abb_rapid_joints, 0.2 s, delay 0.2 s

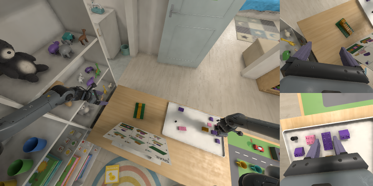R joints 34 85 -96 84 -40 -16 34, 153 -679 43, -19 -29 -94, -84 54 1, 45. L joints 90 37 -117 75 -33 25 -115, 612 173 234, 13 -54 -83, -96 -29 4, 94. Torso joints 633. Base. Camera 224 -17 889, 48 -13 -87, -26 -97 0
T_ROB_R: MoveAbsJ [34.2,85.0,-95.6,83.9,-39.9,-15.5,33.7], vmax, fine, tool0;
T_ROB_R: g_MoveTo 44.7;
T_ROB_L: MoveAbsJ [89.5,37.4,-117.3,75.2,-33.4,25.1,-114.6], vmax, fine, tool0;
T_ROB_L: g_MoveTo 94.0;
Set_torso [632.8];
Set_base [0.0,0.0,0.0];

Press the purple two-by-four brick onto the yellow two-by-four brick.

T_ROB_R: MoveAbsJ [32.8,82.1,-96.2,80.9,-38.0,-15.3,34.0], vmax, fine, tool0;
Set_base [0.1,0.0,0.0];
